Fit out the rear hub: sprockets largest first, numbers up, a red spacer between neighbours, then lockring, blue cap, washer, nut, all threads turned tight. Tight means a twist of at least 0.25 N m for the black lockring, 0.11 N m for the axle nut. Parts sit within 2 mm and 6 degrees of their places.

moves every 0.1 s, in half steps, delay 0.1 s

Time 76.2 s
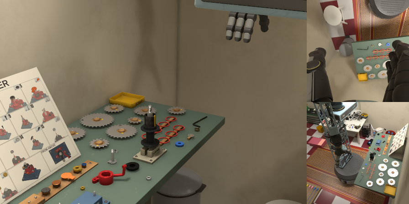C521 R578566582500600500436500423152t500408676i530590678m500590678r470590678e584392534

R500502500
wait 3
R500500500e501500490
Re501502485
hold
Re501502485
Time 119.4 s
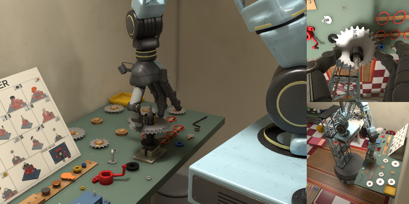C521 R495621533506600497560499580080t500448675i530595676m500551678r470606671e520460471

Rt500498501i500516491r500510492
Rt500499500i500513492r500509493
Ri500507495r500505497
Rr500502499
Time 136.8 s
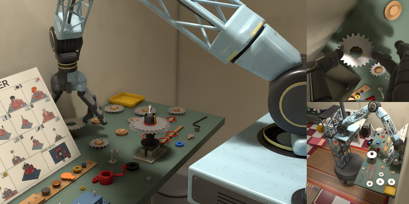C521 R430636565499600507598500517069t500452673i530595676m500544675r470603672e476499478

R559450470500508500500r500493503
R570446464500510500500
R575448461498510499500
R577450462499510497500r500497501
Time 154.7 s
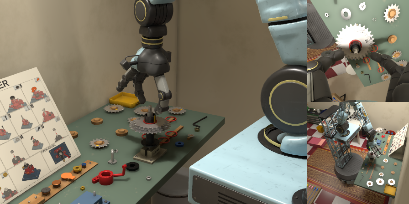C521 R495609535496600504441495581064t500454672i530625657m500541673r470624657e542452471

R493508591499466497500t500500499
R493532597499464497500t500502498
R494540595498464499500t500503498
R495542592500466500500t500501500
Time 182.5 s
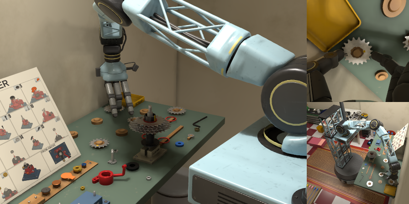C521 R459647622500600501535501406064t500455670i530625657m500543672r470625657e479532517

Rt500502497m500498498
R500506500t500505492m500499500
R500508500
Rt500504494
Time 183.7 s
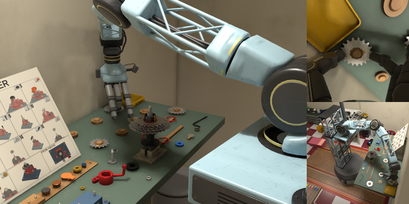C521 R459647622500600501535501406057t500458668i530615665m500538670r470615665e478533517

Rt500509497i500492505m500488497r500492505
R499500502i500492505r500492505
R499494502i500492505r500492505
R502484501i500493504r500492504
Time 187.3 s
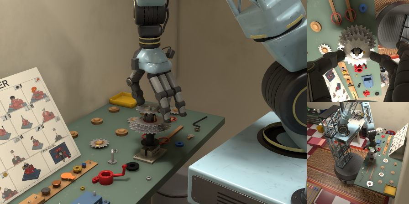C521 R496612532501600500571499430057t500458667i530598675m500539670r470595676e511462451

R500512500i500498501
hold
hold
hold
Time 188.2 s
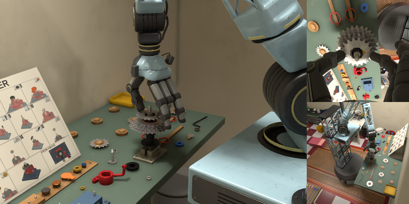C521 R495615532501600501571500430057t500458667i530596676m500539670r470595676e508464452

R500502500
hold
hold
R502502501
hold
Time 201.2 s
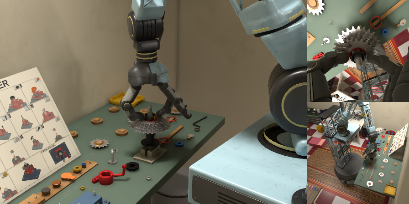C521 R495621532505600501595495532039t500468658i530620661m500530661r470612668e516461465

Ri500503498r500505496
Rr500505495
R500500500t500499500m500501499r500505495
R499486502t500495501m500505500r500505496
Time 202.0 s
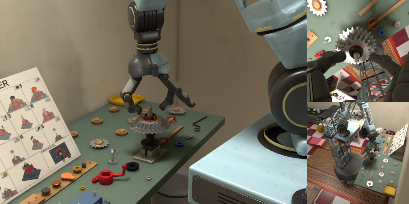C521 R496614535504600501594496534056t500460664i530623659m500539667r470618663e520459463

R526498588500482500500t500497503
R528522599499482502500t500499500r500505496
R529532597499482502500t500500499
R532536596499484502500t500502498r500502498
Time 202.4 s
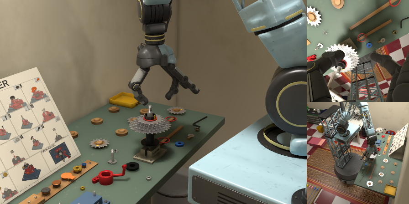C521 R501614554504600501589496546061t500456668i530623659m500540669r470624658e520461472

R529536597499482502500t500501499
R529536597501482503500
R529536597501482503500
R530536596501484503500
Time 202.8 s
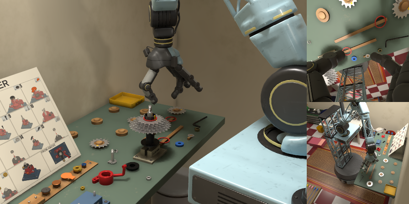C521 R508621575502600500582498558060t500458667i530623659m500540669r470625657e516469491

R529536597501484503500
R529536597501482503500
R528536595501482503500
R528538595501482503500
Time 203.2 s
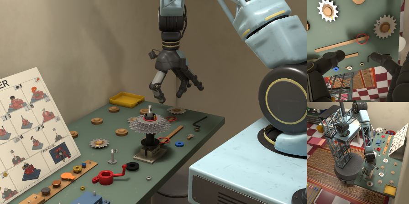C521 R514628595501600499573500568060t500458667i530623659m500540669r470625657e517479509

R527540592501482503500
R524540581501484503500
R520538564501484503500
R512534538502488501500
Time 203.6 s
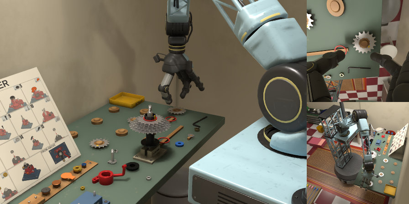C521 R519637614500600499564501577060t500458667i530623659m500540669r470625657e521491525

R504530518
R500518506
hold
R501502498500500500500
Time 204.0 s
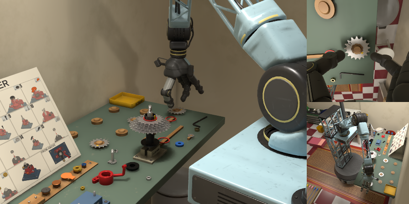C521 R520642618500600499561501580060t500458667i530623659m500540669r470625657e522496531

hold
hold
R500512500
R498522499
R497528501
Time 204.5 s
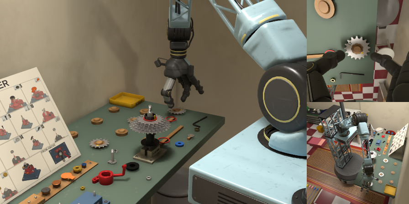C521 R520642618500600499561501580060t500458667i530623659m500540669r470625657e522497532

R497526501
R500522500
R500516500
R501510498
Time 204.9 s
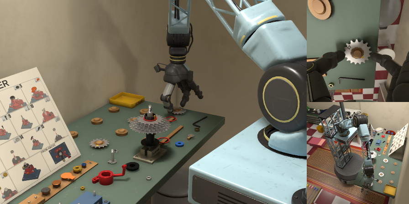C521 R520647618500600499561501580060t500458667i530623659m500540669r470625657e522500534

R500506500t500501498i500502498m500498497
R500506500t500504493m500500499
R500506500
Rt500504494m500500501
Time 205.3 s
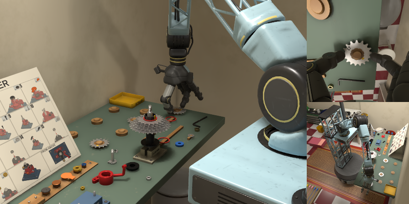C521 R520649618500600499561501580058t500459664i530622659m500540667r470625657e522500534

Rt500502498
Rt500501504i500502498m500494498r500498502
Rt500501506i500499500m500492498r500494505
R500502500t500502504i500498502m500491497
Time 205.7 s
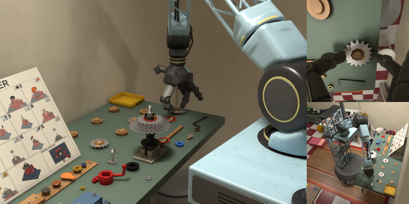C521 R520649618500600499561501580057t500461660i530622660m500541668r470625657e522500534

Rt500503500i500498501r500495505
Ri500499501m500493497r500493505
Rt500504498i500498501m500492497r500493505
Rt500505499i500499501m500491497r500496503
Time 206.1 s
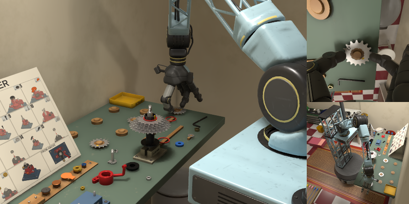C521 R520648618500600499561501580054t500460664i530616665m500537666r470618663e522500534

R500502500t500506498i500498501m500490497r500501499
R500498500i500495504r500503498
R500492500t500507498i500496503m500488496r500502499
R501484498t500508498i500499501r500501499
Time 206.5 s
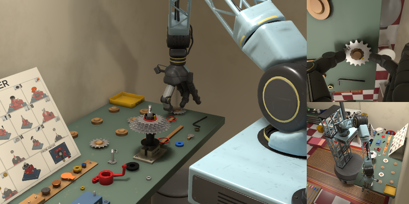C521 R520648618500600499561501580054t500460664i530611668m500537666r470609669e522500534

R501470498i500499500m500487496r500499501
R500462500t500508497i500498501r500498501
R500472500i500498501r500496503
Ri500494503
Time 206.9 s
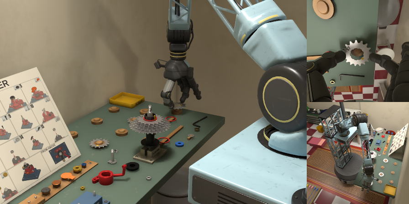C521 R520642618500600499561501580054t500460664i530608670m500537666r470609669e522497531

hold
Ri500494503r500501499
R500498500i500494503
R500488500i500494503
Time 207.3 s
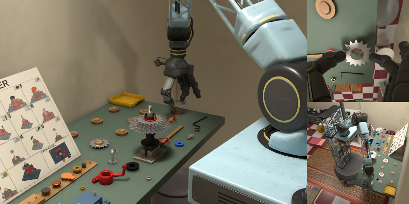C521 R520641618500600499561501580054t500460664i530602673m500537666r470606671e522496531

R499474497500502500500i500495502r500497501e495484483
R498456489500506500500i500496502r500495503
R492446474500512500500r500494503
R484448443500516500500r500494503
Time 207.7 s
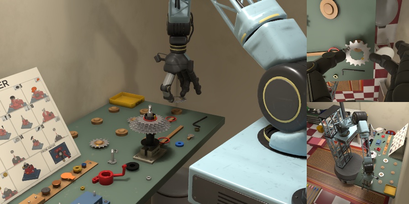C521 R520635617500600499562501578054t500460664i530596676m500537666r470605672e522493528

R477456415500520500500
R470462400500522500500r500496502
R470466398500522500500
R470468398498522499500r500497501
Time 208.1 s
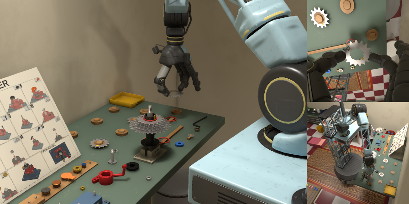C521 R515625601499600500573501568054t500460664i530595676m500537666r470599675e520481513

R470466398498522499500
R469466398498522499500r500498501
R471466396498522499500
R470466398497522501500
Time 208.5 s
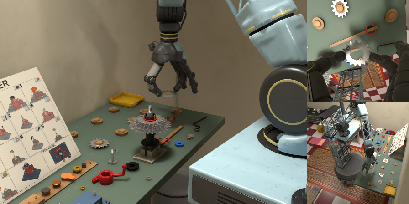C521 R509617579499600501583501555054t500460664i530595676m500537666r470596676e520469495

R470466398499522502500
R470466398500522500500
R470466398498522499500
R470468400498522499500e549464428
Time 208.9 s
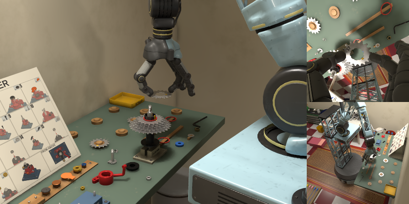C521 R503609557498600501592501540054t500460664i530595676m500537666r470595676e524460476

R472472405498520499500e561466441
R477498422498520499500e537480462
R481530440499522502500
R488552468499520502500
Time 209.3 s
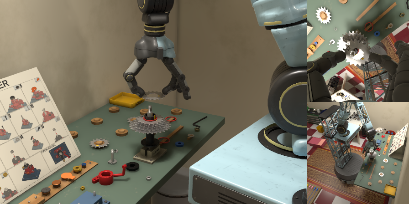C521 R497604537498600501597501525054t500460664i530595676m500537666r470595676e534453463

R498556489498518499500
R500544500
R499526502500504500500
R500510500
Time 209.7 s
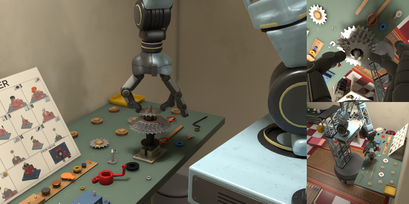C521 R496615533499600501599501512054t500460664i530595676m500537666r470595676e527456465

hold
hold
hold
R502502501
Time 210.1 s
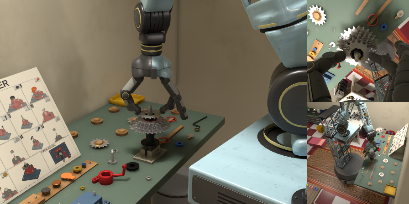C521 R496616533498600502599502512054t500460664i530595676m500537666r470595676e526457465

R502504501
R501506498
R501508498
R500510500
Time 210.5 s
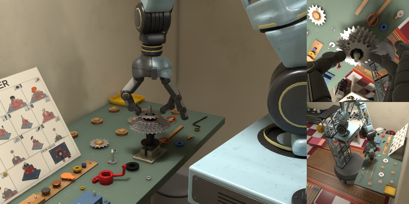C521 R496616533498600502599502512054t500460664i530595676m500537666r470595676e526457466

hold
hold
hold
R500506500
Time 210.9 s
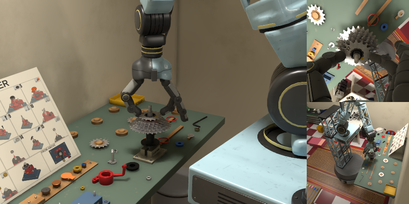C521 R496617533498600502599502512054t500460664i530595676m500537666r470595676e525457466

R500508500
R500508500
R501508498m500488496
Rt500506499i500508496m500491498r500507496
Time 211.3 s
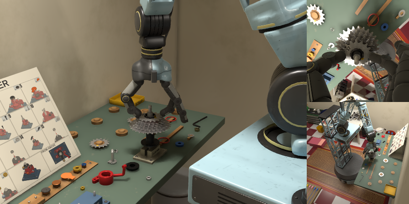C521 R496618533498600502599502512054t500460664i530595676m500537666r470595676e524458467

Rt500502501i500520488m500498502r500520488
Rt500499502i500521487m500503503r500521487
Rt500498502i500516489m500504504r500516489
Ri500513490m500505503r500513490
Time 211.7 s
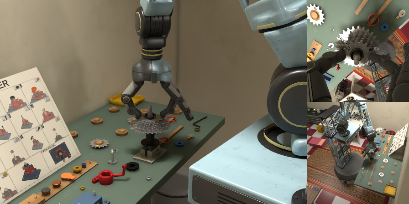C521 R496619532498600502599502512055t500460665i530614666m500538668r470614666e524458467

Ri500509493m500504502r500509493
Rt500499500i500506495r500506495
R499502502m500501500
R499500502m500499499
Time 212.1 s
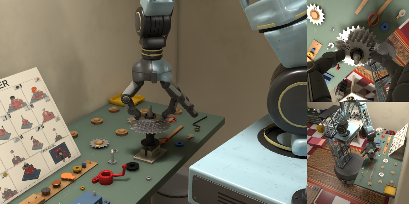C521 R496619532498600502599502512061t500458667i530624657m500542670r470624657e524458467

Rt500499500
R500498500
R500498500
Rt500500501
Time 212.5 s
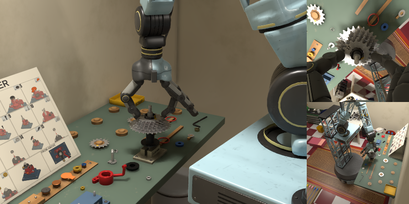C521 R496618533498600502599502512061t500457667i530624657m500541669r470624657e525457467

hold
hold
R504488506
R509478516t500502497m500498497
R519478536498506499500t500505492m500495492
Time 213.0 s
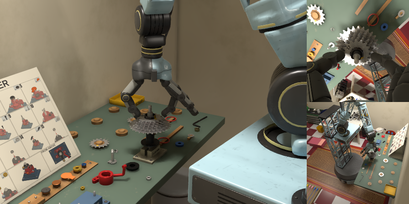C521 R496617533498600502599501512061t500457667i530624657m500541669r470624657e525457466

R528488559497512497500m500495493
R532504571495514496500m500495494
R533520569495514496500m500495497
R527544556497514497500t500501498
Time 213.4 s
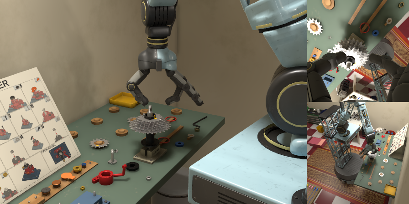C521 R501614544500600499600500505049t500462660i530625657m500535661r470624657e524458471

R519564541496516499500t500502499
R510578525496516499500t500503500m500499500
R506582513496516499500t500502501
R502580505496514499500t500500502i500499501m500496499r500499501
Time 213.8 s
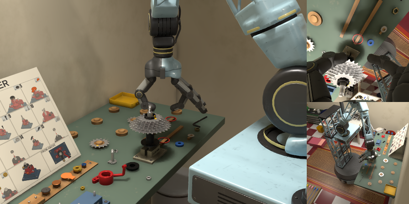C521 R506626553501600496600498494044t500464657i530625657m500531660r470624657e515467484

R499572502496514499500t500499500i500501500m500499500r500501500
R500556500498510499500t500498500
R501540498t500501499i500498502m500497499r500498502
R503520499t500500499i500499501m500501500r500499500
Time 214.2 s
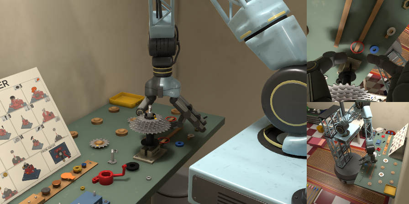C521 R506641554502600492599497484042t500464658i530626656m500530660r470625656e507477494

R500508500500500500500t500499500r500501499
Rt500501500i500500499m500499500r500501499
Rt500503499i500496503m500494498r500498501
Rt500506498i500493506m500491497r500494505
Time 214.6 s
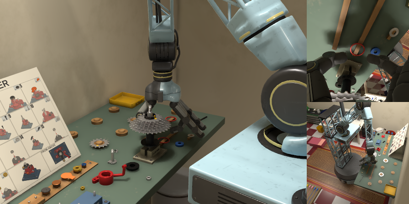C521 R506643554502600492599497484042t500464658i530624658m500530659r470621660e507478496

R500512500t500507498i500492506m500494498r500492506
R500522500t500500501i500504497m500506502r500509492
R500528500
R500526500r500513489
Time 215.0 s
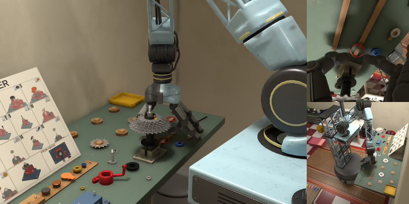C521 R506646554502600492599497484031t500469657i530618663m500523658r470613667e506479497

R500522500
R500516500r500504496
R501510498r500502498
R501506498t500504500m500499500r500501499
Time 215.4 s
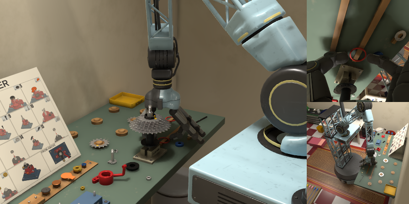C521 R506650554502600492599497484040t500467658i530624657m500530660r470624658e505482500

Rt500506500m500495500
R500504500t500506500
R500504500m500495500
Rt500499500m500499500
